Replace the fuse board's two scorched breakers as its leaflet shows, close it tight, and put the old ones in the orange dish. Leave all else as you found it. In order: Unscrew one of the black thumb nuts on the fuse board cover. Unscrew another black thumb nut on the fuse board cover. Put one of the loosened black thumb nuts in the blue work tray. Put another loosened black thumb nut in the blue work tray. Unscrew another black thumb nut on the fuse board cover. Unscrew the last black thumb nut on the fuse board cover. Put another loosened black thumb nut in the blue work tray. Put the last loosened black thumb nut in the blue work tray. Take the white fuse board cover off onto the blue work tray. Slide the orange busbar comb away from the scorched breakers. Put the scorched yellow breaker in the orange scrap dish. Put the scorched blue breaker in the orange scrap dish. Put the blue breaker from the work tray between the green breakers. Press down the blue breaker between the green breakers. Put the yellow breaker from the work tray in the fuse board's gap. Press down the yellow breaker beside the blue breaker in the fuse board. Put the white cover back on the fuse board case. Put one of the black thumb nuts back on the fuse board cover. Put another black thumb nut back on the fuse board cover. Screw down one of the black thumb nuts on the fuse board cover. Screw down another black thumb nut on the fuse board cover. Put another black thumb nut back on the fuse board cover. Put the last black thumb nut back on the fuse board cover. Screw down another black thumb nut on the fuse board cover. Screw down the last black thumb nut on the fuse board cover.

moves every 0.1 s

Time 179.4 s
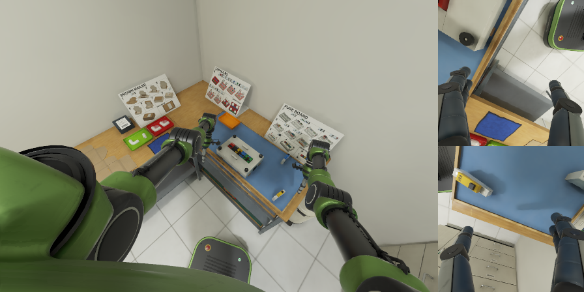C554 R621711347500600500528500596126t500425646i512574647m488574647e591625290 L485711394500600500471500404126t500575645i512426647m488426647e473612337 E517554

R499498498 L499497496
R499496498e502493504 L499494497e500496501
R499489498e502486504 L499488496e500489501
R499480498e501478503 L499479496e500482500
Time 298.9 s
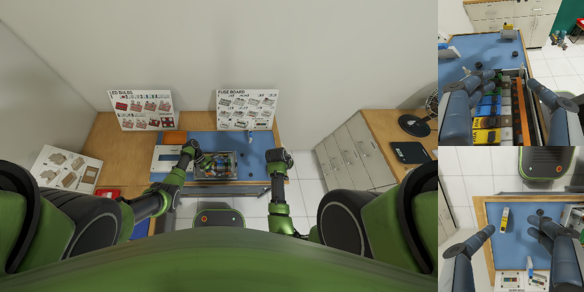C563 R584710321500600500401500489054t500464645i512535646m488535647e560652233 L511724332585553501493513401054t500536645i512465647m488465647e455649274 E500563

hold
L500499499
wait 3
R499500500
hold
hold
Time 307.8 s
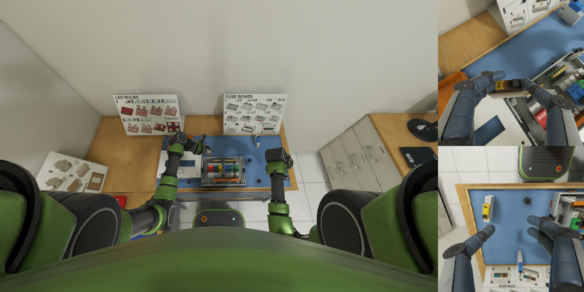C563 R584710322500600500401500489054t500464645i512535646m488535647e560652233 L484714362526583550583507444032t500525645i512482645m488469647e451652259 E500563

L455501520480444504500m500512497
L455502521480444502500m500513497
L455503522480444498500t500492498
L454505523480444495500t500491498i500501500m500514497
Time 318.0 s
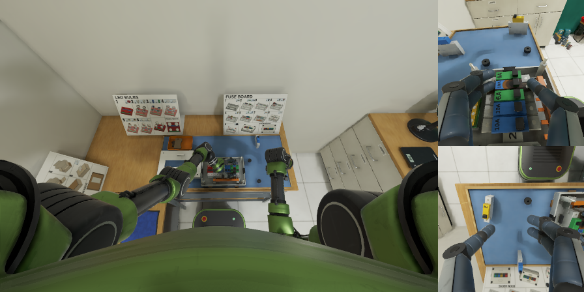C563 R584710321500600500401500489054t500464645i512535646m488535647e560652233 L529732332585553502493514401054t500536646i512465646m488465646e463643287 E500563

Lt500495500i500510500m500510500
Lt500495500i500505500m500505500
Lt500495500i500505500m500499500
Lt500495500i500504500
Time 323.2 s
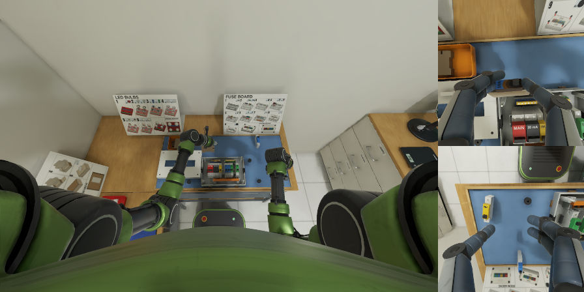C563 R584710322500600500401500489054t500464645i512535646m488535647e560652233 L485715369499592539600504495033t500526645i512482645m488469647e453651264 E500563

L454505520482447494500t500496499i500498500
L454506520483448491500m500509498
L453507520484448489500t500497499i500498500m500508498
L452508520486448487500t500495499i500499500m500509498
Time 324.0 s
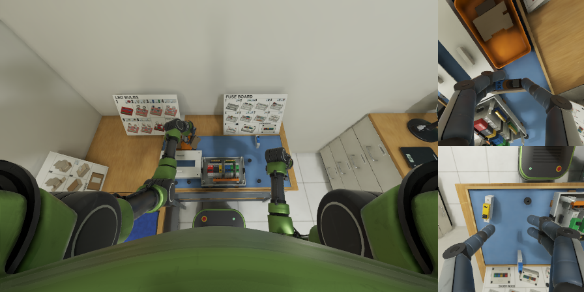C563 R584710321500600500401500489054t500464645i512535646m488535647e560651233 L456720380503600502548496588032t500525645i512483645m488469647e449647279 E500563

L467515513498465487500t500492498i500501500m500512497
L479512507499477492500t500494499i500499501m500512498
L489507503t500495499i500498501m500511498
Li500498501m500510498
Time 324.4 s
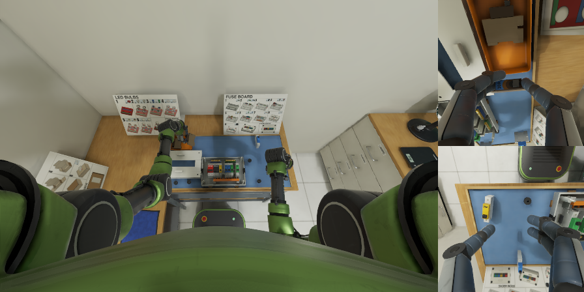C563 R584710321500600500401500489054t500464645i512535646m488535647e560651233 L448724384514599503518495598032t500526645i512483645m488469647e447646282 E500563

Lt500496499i500497500m500509498
L500499499t500497499m500508498
Li500497500
Lt500495499i500499500m500509498
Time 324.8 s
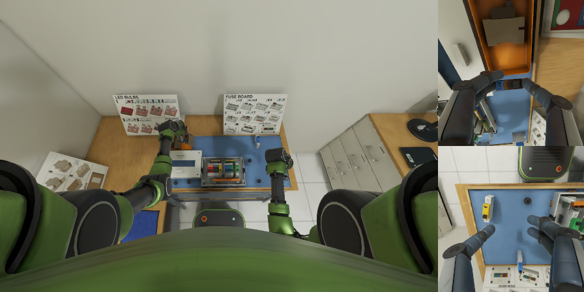C563 R584710321500600500401500489054t500464645i512535646m488535647e560652233 L447725384514599503517495598035t500527645i512480645m488470647e446646282 E500563

Lt500490498i500503500m500511498
Lt500486496i500507498m500515497
L501499500
Lt500491497i500502499m500514497
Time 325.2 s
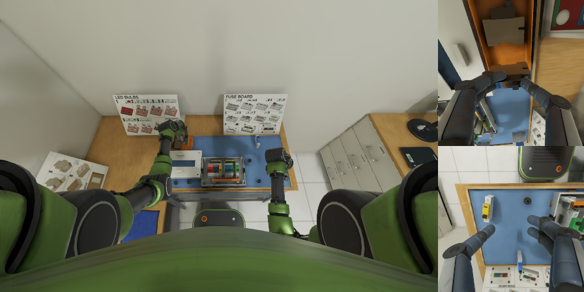C563 R584710321500600500401500489054t500464645i512535646m488535647e560651233 L448725384514599503517495598030t500524645i512485644m488469647e447646282 E500563

Lt500495499i500498501m500512497
Lt500497500i500496502m500511498
Lt500498500i500495502m500510498
Lt500498499i500496501m500509498
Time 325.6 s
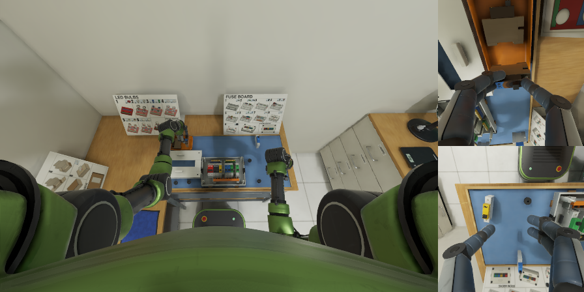C563 R584710321500600500401500489054t500464645i512535646m488535647e560651233 L448725384514599503517495598033t500526646i512482646m488469647e447646282 E500563

Lt500498499i500497500m500508498
L500502499i500497500m500506499
L500509499t500495499i500499500m500507499
L500516499t500491498i500503499m500510498
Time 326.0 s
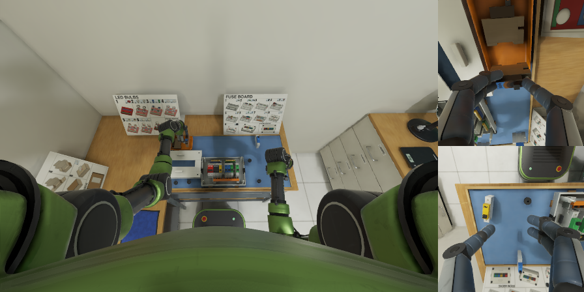C563 R584710321500600500401500489054t500464645i512535646m488535647e560652233 L448726384514599503517495598036t500527646i512479646m488470647e447646283 E500563

L500521499t500487496i500507498m500513497
L500520499t500487496i500507498m500514497
L500517499t500489497i500503499m500514497
L496513498t500492498m500513497
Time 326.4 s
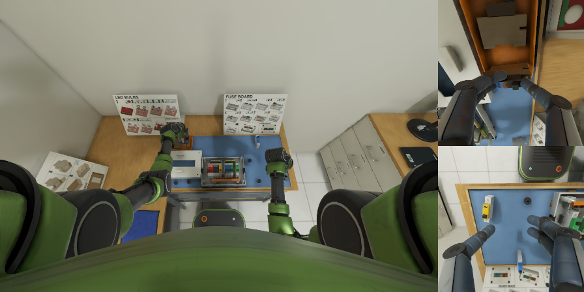C563 R584710321500600500401500489054t500464645i512535646m488535647e560651233 L448732384514599503517495598030t500524645i512485644m488469647e446644285 E500563

L488507498t500494499i500498501m500512498
L481506497t500495499i500497501m500510498
L476507497t500495499i500496501
L474508498i500497501
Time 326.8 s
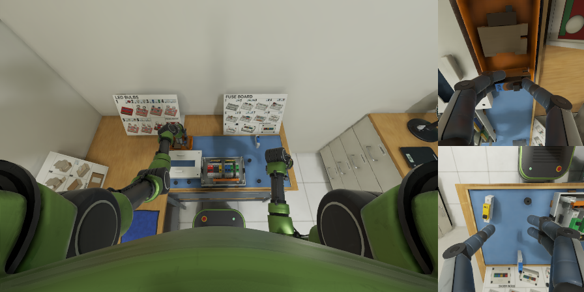C563 R584710321500600500401500489054t500464645i512535646m488535647e560652233 L443734384514599503517494598032t500525645i512482645m488469647e444643288 E500563

L474512498
L476515498t500492498i500501500m500511499
L481518498t500490497i500503499m500512498
L489516498m500512498
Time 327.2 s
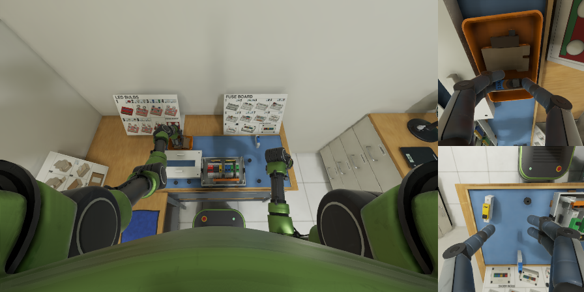C563 R584710322500600500401500489054t500464645i512535646m488535647e560652233 L436738384514599503517495598033t500526645i512482645m488469647e441641291 E500563

L499509499t500491498
L508505498t500492498
L514502499i500499500m500512498
L513501499t500496499m500506499
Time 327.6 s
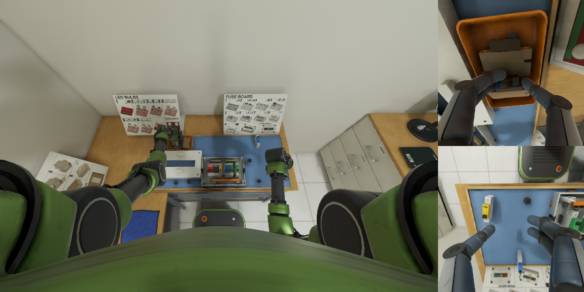C563 R584710321500600500401500489054t500464645i512535646m488535647e560651233 L437741384514599503517495598032t500525645i512483645m488469647e441640293 E500563

Lt500499500i500500501m500501500
Lt500501500i500499500m500499500
Lt500503500i500497500m500498500
L501499499t500504500i500496500m500497500
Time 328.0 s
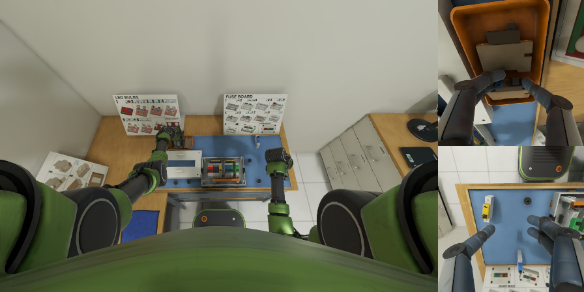C563 R584710321500600500401500489054t500464645i512535646m488535647e560651233 L439741384514599503517495598035t500527645i512482645m488467647e442640293 E500563

Lt500508500i500487501m500492500
Lt500508500i500485501m500493500
Lm500498500
Li500493501m500502500
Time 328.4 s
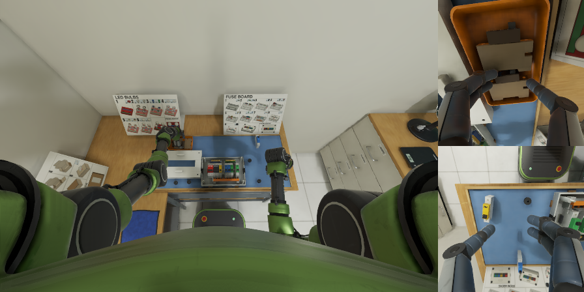C563 R584710321500600500401500489054t500464645i512535646m488535647e560652233 L439741384514599503517495598054t500535645i512468646m488461647e442640293 E500563

Lt500502500i500496501m500503500
Lt500501500
hold
Li500498500
hold
Li500498500
L500499499i500498500
hold
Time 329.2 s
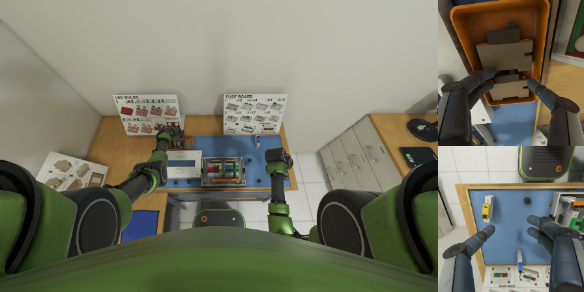C563 R584710321500600500401500489054t500464645i512535646m488535647e560652233 L439741384514599503517495598056t500537645i512464646m488464647e442640293 E500563

R499499506500502500500t500499500i500501500m500501500 L500493499
R497498520500505500500 L500481499
R495496538500509500500 L500468496500502500500
R492495554499512501500 L501459489500506501500i500501500
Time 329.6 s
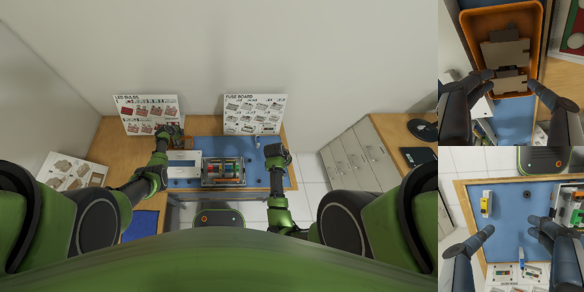C563 R583709328500600500400500495055t500464645i512536646m488536646e561652239 L439735384514599503518494598056t500537645i512463646m488464647e443642289 E500563

R491493565499515501500 L501454478500513502500t500509500i500492500m500492500
R490493571499517501500 L502453465500521503500t500517500i500484500m500483500
R490492573499521500500 L502453454500527503500t500524500i500477500m500476500
R490492573499526500500 L503453448500531504500t500526500i500474500m500474499
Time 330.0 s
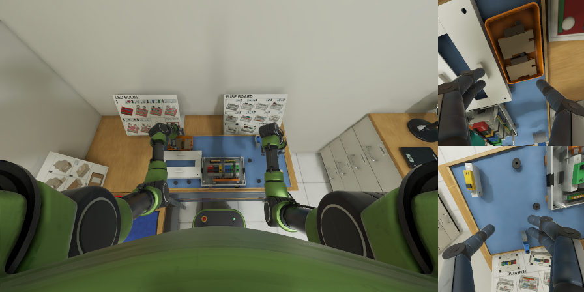C563 R580708350499600499401499514055t500464645i512536646m488536646e561652263 L439721373511599501538495592095t500557646i512445647m488444648e444648275 E500563

R490492571498532501500 L504453445500533504500t500524498i500475498m500474497
R491492569498539501500 L504454444500534504500t500523494i500477494m500477494
R492492564498545501500 L504454444501534504500
R493493557498549500500 L504455444501533504500
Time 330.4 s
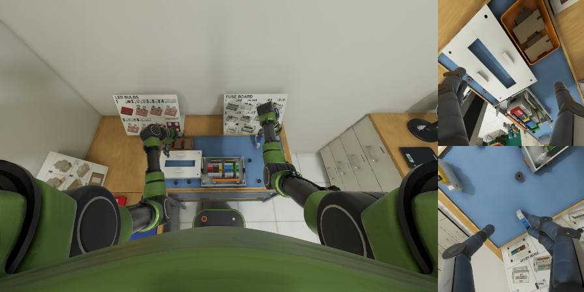C563 R576706372497600497415499553055t500463645i512536646m488536646e562641293 L441707357506600499568497573126t500583641i512419642m488419642e447651262 E500563

R494493547499554500500 L504454445502533504500
R494493536500559499500 L504454444502532504500
R493493527502562498500 L504454444503532504500
R493494519504561497500 L504454444503532504500
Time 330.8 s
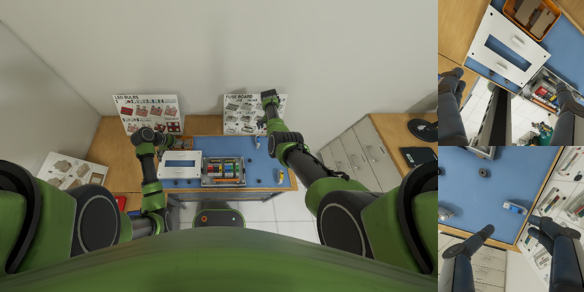C563 R574705384497600500462499592055t500463645i512536646m488536646e564623316 L442693340501600501589499546126t500584640i512418641m488417642e450653250 E500563

R495495512504550497500 L504458448503530503500
R497496506503533498500 L503463455502527502500
L502473466501520502500
L501484479500513501500
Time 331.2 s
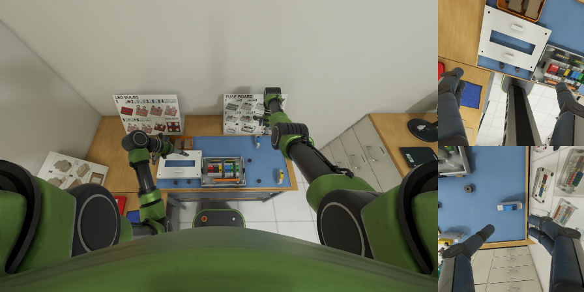C563 R573704387500600503497497600055t500463645i512536646m488536646e566617322 L443682327498600505598501521126t500584640i512417641m488417642e452653243 E500563

hold
hold
hold
hold
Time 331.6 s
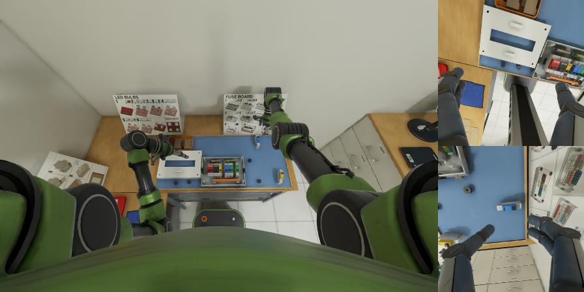C563 R573704387500600504498496600055t500463645i512536646m488536646e566617321 L443681325498600504598501517126t500584640i512417641m488417642e452653242 E500563

hold
hold
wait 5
R500498497
hold
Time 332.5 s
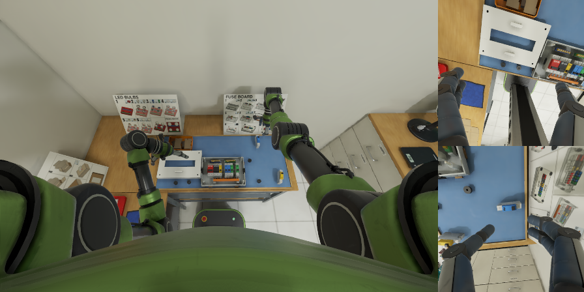C563 R573704387500600504498496600055t500463645i512536646m488536646e566617321 L443681325498600504598501517126t500584640i512417641m488417642e452653242 E500563

hold
hold
hold
L500500499
R500503498e501499504 L500504499e500504501
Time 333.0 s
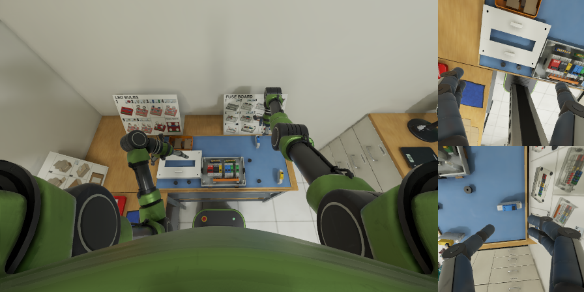C563 R573704387500600504498496600055t500463645i512536646m488536646e566618321 L443681325498600504598501517126t500584640i512417641m488417642e452653242 E500563

R500511498e501507504 L500511499e500512501
R500520499e501513505 L500521499e500520501
R500529499e501516508 L500530499e500526500
R500531499e501518507 L500532499e500528500
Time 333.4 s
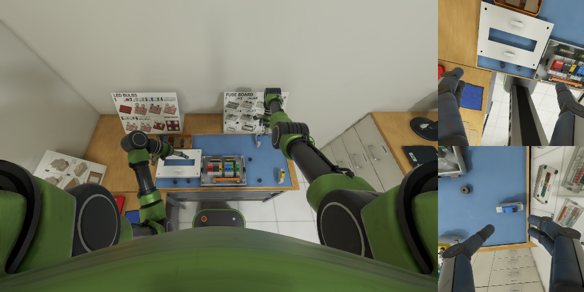C563 R573705387500600504498497600055t500463645i512536646m488536646e566616322 L443682325498600504598501517126t500584640i512417641m488417642e452651242 E500563

R500531499e501519507 L500531499e500528500
R499528498e500524503 L500528499e500528501
R499526498e500525502 L500527499e500528501
R499525497e500526501 L500526499e500528501
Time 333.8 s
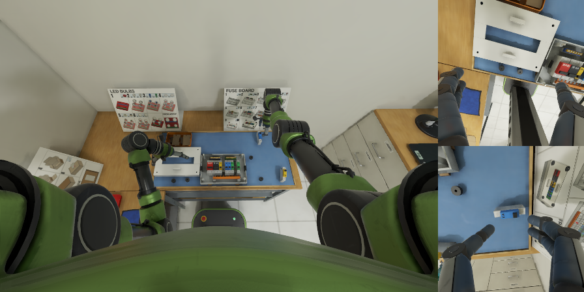C563 R573706387500600504498496600055t500463645i512536646m488536646e567614323 L443683325498600504598501517126t500584640i512417641m488417642e452651241 E500563

R500525498e500525502 L500525499e499528502
R500521498e500531498 L500521499e499528503
R500513498e500525497 L500514499e499522504
R500506498e500516498
